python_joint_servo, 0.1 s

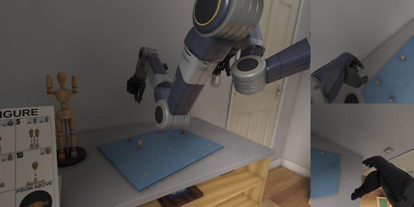R joints -61 67 51 103 -55 -97 -20, 507 -64 369, 0 0 -100, 100 0 0, 96, tips 15 -12 123, 21 106 124, 4 106 125, -13 107 122, -28 104 102. L joints 18 36 -6 89 -2 -87 1, 577 334 222, -2 8 -100, -97 -25 0, 14, tips 15 -26 124, 15 -67 125, 6 -43 74, -10 -40 66, -21 -39 59. Torso joints 733. Base. Camera -250 414 394, 95 -20 -22, -19 -98 4
right.servo_j([-1.061, 1.172, 0.882, 1.789, -0.961, -1.686, -0.341])
right.gripper.move(0.096)
right.move_thumb(0.015, -0.012, 0.123)
right.move_index(0.021, 0.106, 0.124)
right.move_middle(0.004, 0.106, 0.125)
right.move_ring(-0.013, 0.107, 0.122)
right.move_little(-0.028, 0.104, 0.102)
left.servo_j([0.312, 0.620, -0.106, 1.546, -0.035, -1.518, 0.015])
left.gripper.move(0.014)
left.move_thumb(0.015, -0.026, 0.124)
left.move_index(0.015, -0.067, 0.125)
left.move_middle(0.006, -0.043, 0.074)
left.move_ring(-0.010, -0.040, 0.066)
left.move_little(-0.021, -0.039, 0.059)
torso.move(0.733)
base.move(0.000, 0.000, 0.000)

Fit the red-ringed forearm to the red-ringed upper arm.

left.servo_j([0.200, 0.611, -0.147, 1.446, -0.168, -1.451, 0.223])
left.move_index(0.015, -0.068, 0.125)
